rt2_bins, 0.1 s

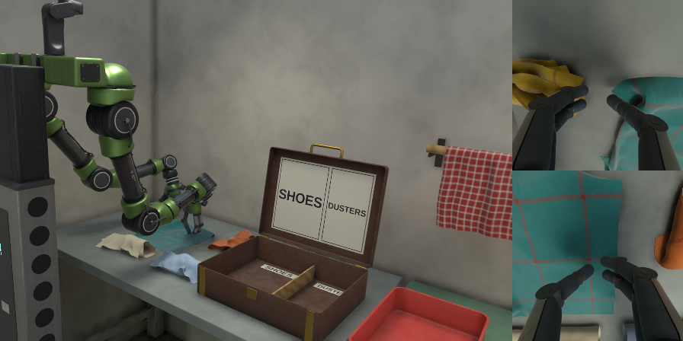R 534 -139 827, 0 0 -100, 0 -100 0, 10, tips 0 -14 145, 12 13 147, -12 13 147. L 640 113 831, 0 26 -97, 0 -97 -26, 27, tips 0 22 145, 12 -21 146, -12 -23 146. Base. Camera -783 -1378 1532, 80 56 -23, 58 -81 5

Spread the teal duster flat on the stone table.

0 128 128 125 128 128 128 234 128 128 128 128 128 128 128 128 128 128 127 124 130 128 128 213 128 127 127 128 128 128 128 128 128 128 128 128
